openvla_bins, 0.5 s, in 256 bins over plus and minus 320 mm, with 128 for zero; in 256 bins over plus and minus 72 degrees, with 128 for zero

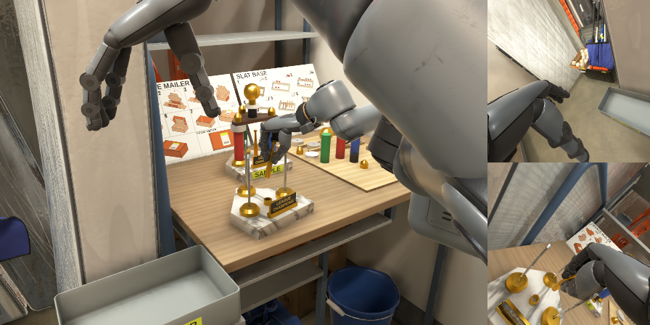R 70 -14 947, -15 82 55, -79 -44 44, 3, tips 17 37 123, 24 56 125, 6 55 124, -14 43 56. L -95 -60 421, 3 92 39, 100 -5 4, 96, tips 17 13 122, 29 -106 123, 6 -107 125, -18 -107 121. Base. Camera 509, -3 -93 -38

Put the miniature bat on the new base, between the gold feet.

128 143 134 128 128 128 0 128 128 128 128 128 128 128 128 128 128 128 128 128 128 128 128 128 128 255 128 128 128 128 128 128 128 128 128 128 128 128 128 128 128
